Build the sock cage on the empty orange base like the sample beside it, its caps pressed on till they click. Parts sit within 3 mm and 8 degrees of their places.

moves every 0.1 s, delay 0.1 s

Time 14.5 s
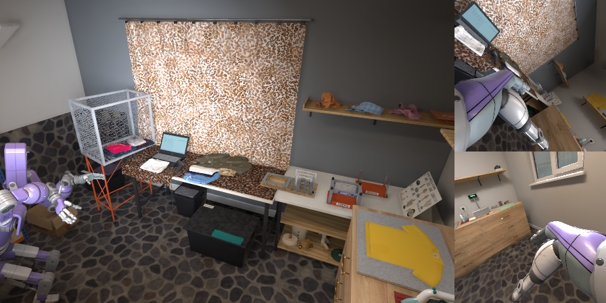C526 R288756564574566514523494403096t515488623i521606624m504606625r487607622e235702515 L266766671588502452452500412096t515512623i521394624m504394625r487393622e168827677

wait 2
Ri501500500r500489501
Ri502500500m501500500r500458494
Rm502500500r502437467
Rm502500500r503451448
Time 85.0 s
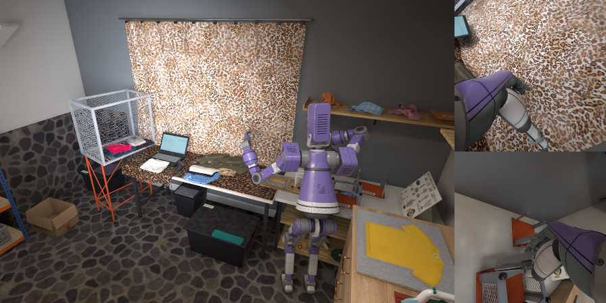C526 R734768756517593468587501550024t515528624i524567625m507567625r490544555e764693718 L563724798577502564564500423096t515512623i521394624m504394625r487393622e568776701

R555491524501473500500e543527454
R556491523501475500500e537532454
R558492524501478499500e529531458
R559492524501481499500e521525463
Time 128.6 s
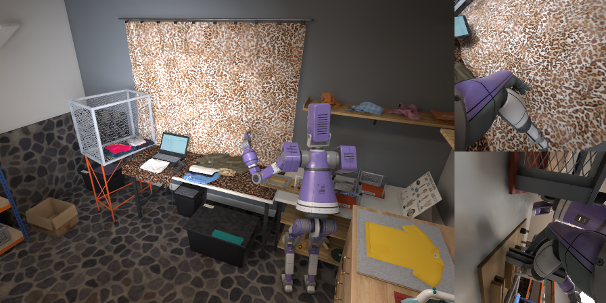C526 R702822764411543516483500402016t516530624i523561626m506561626r490543556e751760721 L563724798577502564564500423096t515512623i521394624m504394625r487393622e568776701

hold
R500500500
R500500500
R500502500502500500500
R501504499502500501500
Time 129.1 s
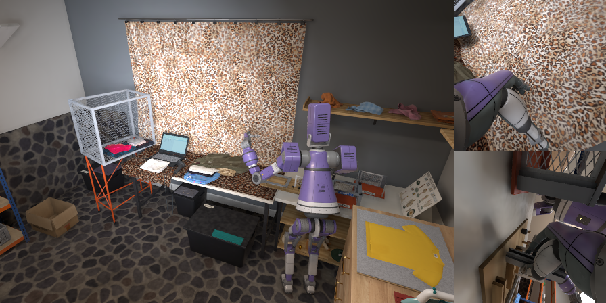C526 R702822764411543516483500402016t516530624i523561626m506561626r490543556e751760721 L563724798577502564564500423096t515512623i521394624m504394625r487393622e568776701

R501504499502500501500t500524491
R500503499
R500502500
R500502500
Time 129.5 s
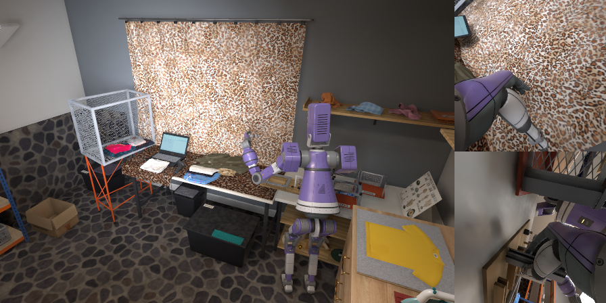C526 R702824764411542517483503402016t515530624i523561625m506561626r490543556e750761721 L563724798577502564564500423096t515512623i521394624m504394625r487393622e568776701

R500502500
R500502500
R500500500
hold
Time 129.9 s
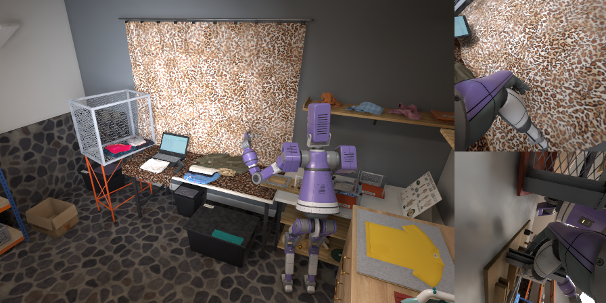C526 R702824764411542517483503402016t514530624i523561625m506561626r490543556e750761721 L563724798577502564564500423096t515512623i521394624m504394625r487393622e568776701

hold
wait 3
Rt501514496i500493498m500493497
Rt500501500i500499500m500499500
Rt500499500i500501500m500501500
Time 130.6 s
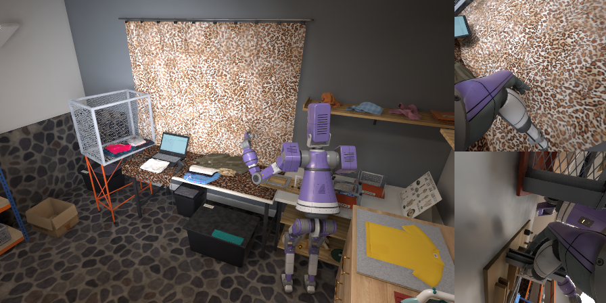C526 R702824764411542517483503402017t515529624i524561626m506561626r490543556e750761721 L563724798577502564564500423096t515512623i521394624m504394625r487393622e568776701

Rt500499500i499502500m500502500
Rt500499500i499502500m500502500
Rt500498500i500503500m500503500
Rt500493500i500508500m500509500r500499503
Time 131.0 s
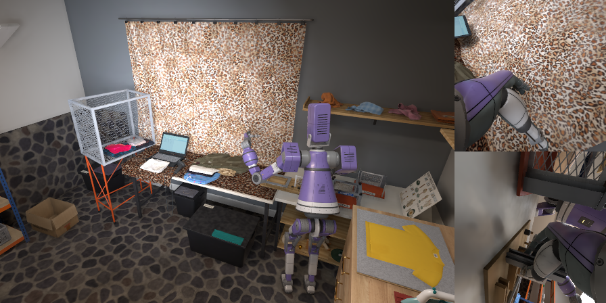C526 R702824764411542517483503402022t515527625i523564626m506563626r490543556e750761721 L563724798577502564564500423096t515512623i521394624m504394625r487393622e568776701

Rt500489500i501512500m500513500r500499505
Rt500493500r500499505
Rr500499505
Rr500499505
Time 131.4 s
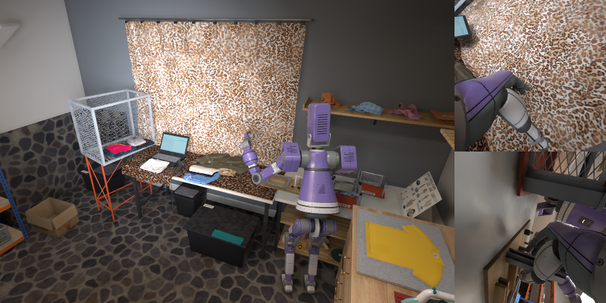C526 R702824764411542517483503402043t515517625i523575626m506576626r490542561e750761721 L563724798577502564564500423096t515512623i521394624m504394625r487393622e568776701

Rr500499504
hold
hold
R500495500
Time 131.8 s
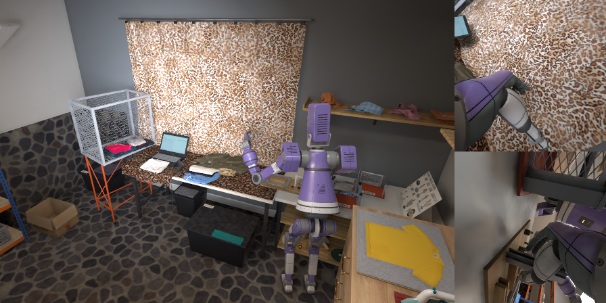C526 R702824764411542517483503402044t515517625i524576626m506577626r490540566e750761721 L563724798577502564564500423096t515512623i521394624m504394625r487393622e568776701

R500485499
R499478500500500497500
R499475500499500489500
R498477500497500482500
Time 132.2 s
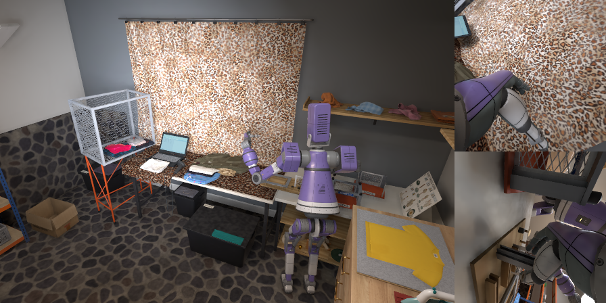C526 R702816764414549517483504402044t515517625i524576626m506577626r490540566e758755718 L563724798577502564564500423096t515512623i521394624m504394625r487393622e568776701

R498481501496500479500
R497488501496500478500
R497492501496500477500
R496494501496500477500
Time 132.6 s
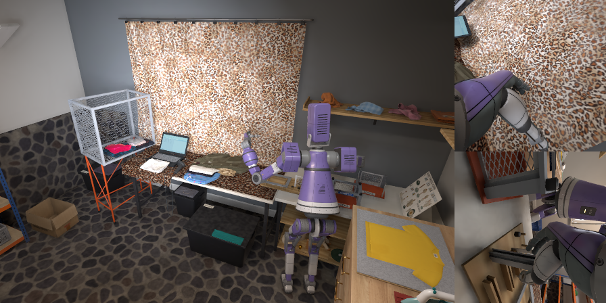C526 R701811764435575514484504401044t515517625i524576626m506577626r490540566e761746721 L563724798577502564564500423096t515512623i521394624m504394625r487393622e568776701

R496495501495501477500
R496495501495501477500
R496496501495500477500
R496497501495500477500
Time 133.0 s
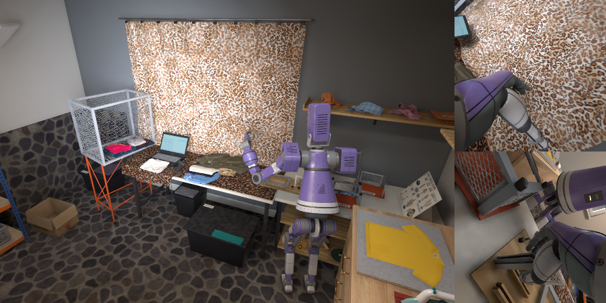C526 R701810764464593509484503401044t515517625i524576626m506577626r490540566e756740728 L563724798577502564564500423096t515512623i521394624m504394625r487393622e568776701

R496498502495501477500
R496499502495501477500
R496499501495501477500
R496499501495501477500
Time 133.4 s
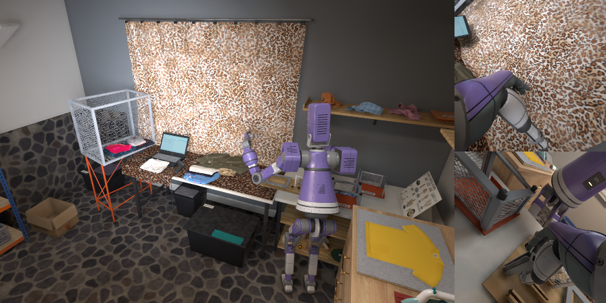C526 R701810765499600502484502401044t515517625i524576626m506577626r490540566e744737736 L563724798577502564564500423096t515512623i521394624m504394625r487393622e568776701

R495500501495501477500e465495517
R496500502496501480500
R497500501497501483500
R498500501498500488500
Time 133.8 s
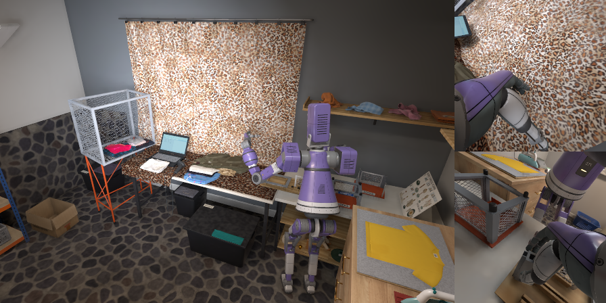C526 R700809765530595495483501402044t515517625i524576626m506577626r490540566e730736742 L563724798577502564564500423096t515512623i521394624m504394625r487393622e568776701

R499500500499500495500
hold
hold
hold
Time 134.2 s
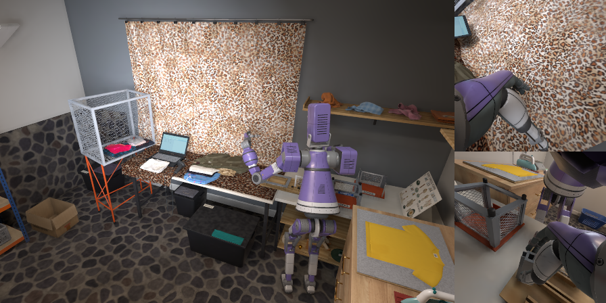C526 R700809765534594495483501402044t515517625i524576626m506577626r490540566e728737743 L563724798577502564564500423096t515512623i521394624m504394625r487393622e568776701

R498501499499498501500t500506500i500494500m500494500
R497501499499497501500
Rt500505500i500494500m500493500
R499500500500499500500t500505500i500493500m500493500
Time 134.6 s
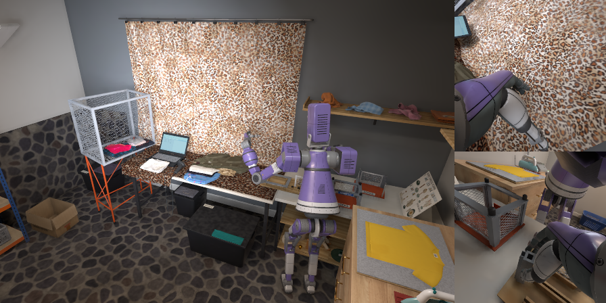C526 R699809765533594495485500401032t515523625i524570626m506571626r490540566e727737743 L563724798577502564564500423096t515512623i521394624m504394625r487393622e568776701

Rt500505500i500493500m500493500
Rt500505499i500493499m500493499
Rt500505499i500493499m500493499
Rt500504500i500494500m500494500
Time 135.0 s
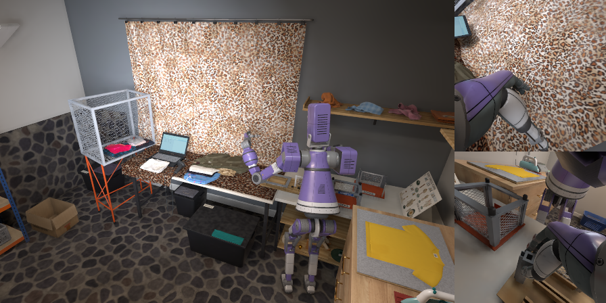C526 R699810765533594495486500401019t515527624i524562625m506562626r490540566e727737743 L563724798577502564564500423096t515512623i521394624m504394625r487393622e568776701

Rt501502499i500499499m500499499
Rt501511497i499497498m500496497r500500498
Rt502519494i498493497m500493496r500500497
Rt502520494i498491497m499492496r500500497
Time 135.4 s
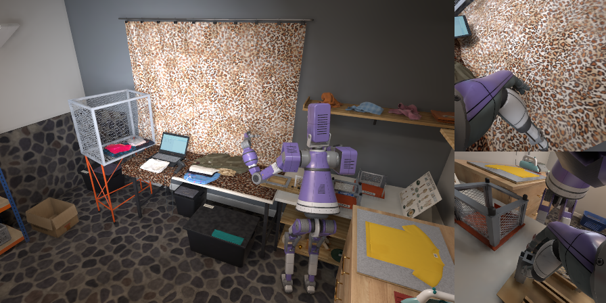C526 R699810765533594495486500401017t515529624i524561625m507561625r490540564e727737743 L563724798577502564564500423096t515512623i521394624m504394625r487393622e568776701

Ri499490497m499491496r500500497
Ri499490497r500500497
Rr500500497
R500498500r500500497
